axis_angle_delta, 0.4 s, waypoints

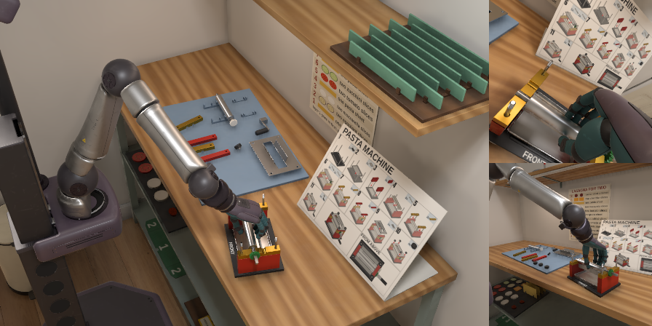R 441 -332 89, 0 -1 -100, 97 -26 0, 29, tips 15 28 124, 21 71 126, 4 72 125, -13 72 121, -28 69 109. Base. Camera -47 -1334 1290, 33 68 -65, 90 -44 -1

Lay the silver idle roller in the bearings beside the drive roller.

position: 0.0 0.0 0.5; gripper: 3.3; thumb: 0.0 -0.6 0.0; index: 0.0 0.0 0.0; middle: 0.0 -0.1 0.0; ring: 0.0 -0.1 0.0; little: 0.0 0.4 0.0
